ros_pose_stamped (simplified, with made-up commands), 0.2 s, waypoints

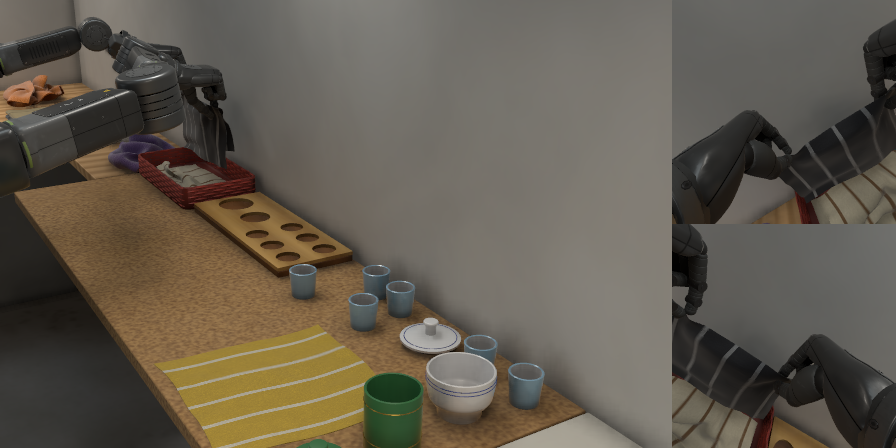R 724 26 189, 45 1 -89, 88 -19 44, 0, tips 15 34 124, 17 47 124, 6 45 63, -10 43 56, -22 42 51. L 770 194 201, 36 -26 -90, -84 33 -43, 0, tips 12 -39 124, 18 -51 124, 6 -45 63, -10 -43 56, -22 -42 51. Base. Camera -381 -1375 602, 68 65 -35, 69 -72 0
right_pose: {position: {x: 0.7236, y: 0.0264, z: 0.1892}, orientation: {x: 0.749, y: 0.621, z: 0.181, w: 0.142}}
right_gripper: {position: 0.0000}
right_thumb: {thumb_x: 0.0146, thumb_y: 0.0341, thumb_z: 0.1238}
right_index: {index_x: 0.0174, index_y: 0.0471, index_z: 0.1243}
right_middle: {middle_x: 0.0062, middle_y: 0.0448, middle_z: 0.0628}
right_ring: {ring_x: -0.0099, ring_y: 0.0429, ring_z: 0.0556}
right_little: {little_x: -0.0217, little_y: 0.0416, little_z: 0.0508}
left_pose: {position: {x: 0.7705, y: 0.1945, z: 0.2014}, orientation: {x: -0.538, y: 0.811, z: -0.213, w: 0.079}}
left_gripper: {position: 0.0000}
left_thumb: {thumb_x: 0.0124, thumb_y: -0.0388, thumb_z: 0.1236}
left_index: {index_x: 0.0176, index_y: -0.0511, index_z: 0.1245}
left_middle: {middle_x: 0.0062, middle_y: -0.0447, middle_z: 0.0627}
left_ring: {ring_x: -0.0100, ring_y: -0.0430, ring_z: 0.0560}
left_little: {little_x: -0.0219, little_y: -0.0417, little_z: 0.0509}
base: {forward: 0.0000, left: 0.0000, turn_left: 0.000}

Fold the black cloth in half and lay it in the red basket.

right_pose: {position: {x: 0.7515, y: 0.0116, z: 0.1692}, orientation: {x: 0.742, y: 0.617, z: 0.201, w: 0.167}}
right_thumb: {thumb_x: 0.0167, thumb_y: 0.0495, thumb_z: 0.1188}
right_index: {index_x: 0.0203, index_y: 0.0315, index_z: 0.1171}
right_middle: {middle_x: 0.0062, middle_y: 0.0445, middle_z: 0.0629}
right_ring: {ring_x: -0.0100, ring_y: 0.0425, ring_z: 0.0559}
right_little: {little_x: -0.0212, little_y: 0.0412, little_z: 0.0513}
left_pose: {position: {x: 0.7984, y: 0.1796, z: 0.1814}, orientation: {x: -0.533, y: 0.807, z: -0.237, w: 0.098}}
left_thumb: {thumb_x: 0.0168, thumb_y: -0.0559, thumb_z: 0.1169}
left_index: {index_x: 0.0195, index_y: -0.0370, index_z: 0.1179}
left_middle: {middle_x: 0.0062, middle_y: -0.0444, middle_z: 0.0634}
left_ring: {ring_x: -0.0105, ring_y: -0.0415, ring_z: 0.0565}
left_little: {little_x: -0.0214, little_y: -0.0416, little_z: 0.0511}
base: {forward: -0.0004, left: 0.0000, turn_left: 0.000}
